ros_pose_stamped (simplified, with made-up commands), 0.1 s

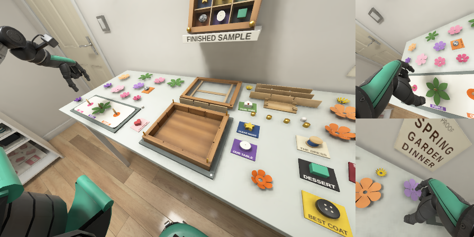R 715 -372 862, 0 0 -100, 97 -24 0, 54, tips 15 -1 124, 15 94 125, 6 43 75, -10 40 66, -22 39 59. L 398 700 973, 1 -1 -100, -86 -50 0, 55, tips 15 1 124, 15 -94 126, 6 -44 74, -10 -40 66, -21 -39 59. Base. Head 31 30. Camera 202 47 1164, 57 45 -69, 50 -86 -15
right_pose: {position: {x: 0.7145, y: -0.3720, z: 0.8617}, orientation: {x: -0.788, y: -0.616, z: 0.001, w: 0.000}}
right_gripper: {position: 0.0543}
right_thumb: {thumb_x: 0.0152, thumb_y: -0.0006, thumb_z: 0.1243}
right_index: {index_x: 0.0154, index_y: 0.0941, index_z: 0.1251}
right_middle: {middle_x: 0.0062, middle_y: 0.0435, middle_z: 0.0745}
right_ring: {ring_x: -0.0097, ring_y: 0.0402, ring_z: 0.0656}
right_little: {little_x: -0.0216, little_y: 0.0392, little_z: 0.0593}
left_pose: {position: {x: 0.3975, y: 0.7003, z: 0.9733}, orientation: {x: 0.867, y: -0.498, z: 0.008, w: 0.002}}
left_gripper: {position: 0.0547}
left_thumb: {thumb_x: 0.0151, thumb_y: 0.0008, thumb_z: 0.1241}
left_index: {index_x: 0.0153, index_y: -0.0941, index_z: 0.1256}
left_middle: {middle_x: 0.0059, middle_y: -0.0438, middle_z: 0.0739}
left_ring: {ring_x: -0.0096, ring_y: -0.0399, ring_z: 0.0662}
left_little: {little_x: -0.0213, little_y: -0.0391, little_z: 0.0595}
base: {forward: 0.0000, left: 0.0000, turn_left: 0.000}
head: {pan: 0.544, tilt: 0.519}

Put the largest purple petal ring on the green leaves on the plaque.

right_pose: {position: {x: 0.7225, y: -0.3733, z: 0.8643}, orientation: {x: -0.788, y: -0.616, z: 0.001, w: 0.000}}
right_thumb: {thumb_x: 0.0153, thumb_y: -0.0007, thumb_z: 0.1246}
right_index: {index_x: 0.0155, index_y: 0.0941, index_z: 0.1253}
right_middle: {middle_x: 0.0064, middle_y: 0.0435, middle_z: 0.0740}
right_ring: {ring_x: -0.0103, ring_y: 0.0403, ring_z: 0.0658}
right_little: {little_x: -0.0210, little_y: 0.0389, little_z: 0.0585}
left_gripper: {position: 0.0553}
left_thumb: {thumb_x: 0.0152, thumb_y: 0.0004, thumb_z: 0.1243}
left_index: {index_x: 0.0153, index_y: -0.0946, index_z: 0.1254}
left_middle: {middle_x: 0.0060, middle_y: -0.0438, middle_z: 0.0739}
left_ring: {ring_x: -0.0097, ring_y: -0.0404, ring_z: 0.0658}
left_little: {little_x: -0.0212, little_y: -0.0387, little_z: 0.0591}
